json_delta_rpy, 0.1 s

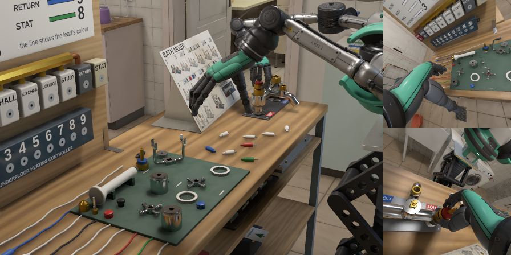R 506 -215 116, 0 -1 -100, -94 34 0, 30, tips 15 23 125, 24 68 126, 7 68 126, -10 40 66, -21 39 60. L 312 494 273, 1 0 -100, -88 -47 -1, 96, tips 15 12 123, 21 -106 124, 4 -106 125, -13 -107 122, -28 -104 102. Base. Camera -158 1464 648, 46 -81 -36, -87 -49 0

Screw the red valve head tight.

{"right": {"rotation": {"roll": 0.0, "pitch": 0.0, "yaw": -2.7}, "grip": 0.14, "thumb": {"thumb_x": -0.1, "thumb_y": 5.3, "thumb_z": -1.8}, "index": {"index_x": 0.0, "index_y": -2.9, "index_z": -1.0}, "middle": {"middle_x": 0.0, "middle_y": -2.0, "middle_z": -0.9}, "ring": {"ring_x": 0.1, "ring_y": -0.2, "ring_z": -2.1}, "little": {"little_x": 0.0, "little_y": 0.0, "little_z": -1.0}}}
